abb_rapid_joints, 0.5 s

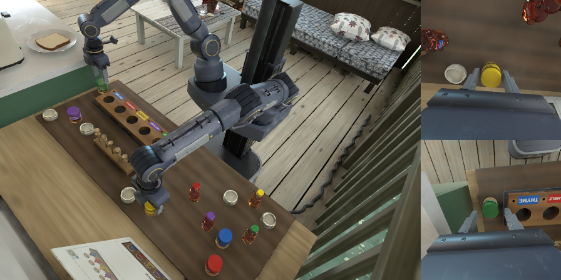R joints 16 28 -14 87 -14 57 -22, 459 -441 871, 0 0 -100, -1 100 0, 62. L joints -6 70 0 33 -20 79 11, 680 158 832, 0 0 -100, -1 100 0, 52. Torso joints 447. Base. Camera 888 457 1577, -55 -35 -75, -66 74 13
T_ROB_R: MoveAbsJ [16.2,27.8,-13.6,86.8,-13.6,57.1,-21.8], vmax, fine, tool0;
T_ROB_R: g_MoveTo 61.6;
T_ROB_L: MoveAbsJ [-5.6,70.3,0.0,33.3,-20.4,79.2,10.5], vmax, fine, tool0;
T_ROB_L: g_MoveTo 52.1;
Set_torso [447.2];
Set_base [0.0,0.0,0.0];

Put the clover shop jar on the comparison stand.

T_ROB_L: MoveAbsJ [-6.2,69.2,0.0,32.1,-20.2,81.6,10.2], vmax, fine, tool0;
T_ROB_L: g_MoveTo 33.9;
